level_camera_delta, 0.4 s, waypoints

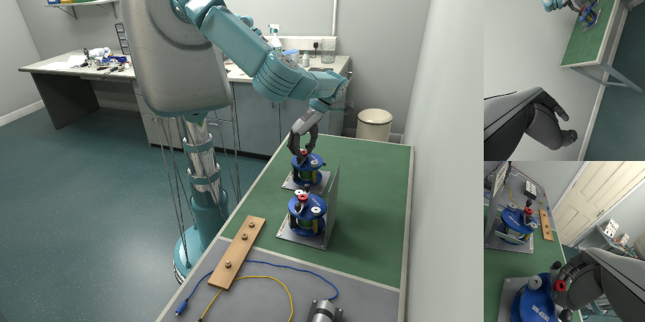R 149 536 876, 0 100 1, -93 0 -36, 20, tips 15 29 124, 24 63 125, 7 64 126. L 103 446 1567, 24 94 24, -70 0 72, 11, tips 16 -28 124, 16 -65 125, 6 -43 74. Base. Camera 656, -5 53 84, 100 9 0

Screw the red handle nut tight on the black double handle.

R500501500500510500482t501512497i499494499m499494498 L500500500t500500500i500501500m500500499 B500500500
